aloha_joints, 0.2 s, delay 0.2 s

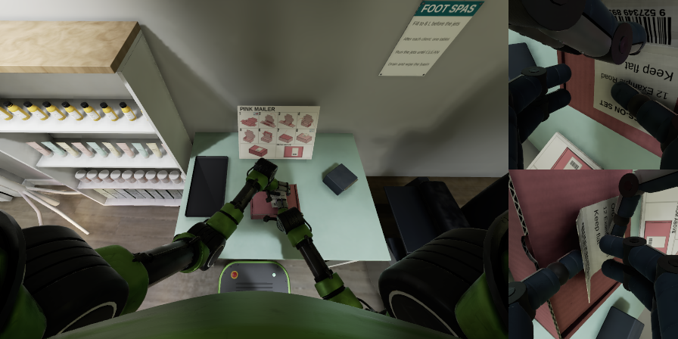R joints -25 -23 108 -4 -76 23, 412 -118 103, 77 4 -64, 64 3 77, 11, tips 0 -15 144, 12 14 147, -12 14 146. L joints -34 15 72 0 -86 -59, 473 -132 103, -2 -65 -76, 4 76 -65, 33, tips 0 24 145, 12 -26 146, -12 -26 146. Torso joints 787. Base. Head 0 60. Camera 97 0 976, 50 0 -87, 0 -100 0
[-0.588, 0.264, 1.249, -0.003, -1.502, -1.025, 0.26, 0.000, 0.024, 0.145, 0.012, -0.026, 0.146, -0.012, -0.026, 0.146, -0.442, -0.396, 1.879, -0.069, -1.321, 0.408, 0.09, 0.000, -0.015, 0.144, 0.012, 0.014, 0.147, -0.012, 0.014, 0.146, 0.787, 0.000, 0.000, 0.000, 0.001, 1.047]

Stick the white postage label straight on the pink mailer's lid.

[-0.590, 0.263, 1.229, 0.003, -1.490, -1.025, 0.45, 0.000, 0.047, 0.148, 0.012, -0.026, 0.146, -0.012, -0.026, 0.146, -0.439, -0.395, 1.881, -0.068, -1.325, 0.405, 0.28, 0.000, -0.031, 0.145, 0.012, 0.021, 0.147, -0.012, 0.020, 0.147, 0.786, 0.000, 0.000, 0.000, 0.002, 1.047]
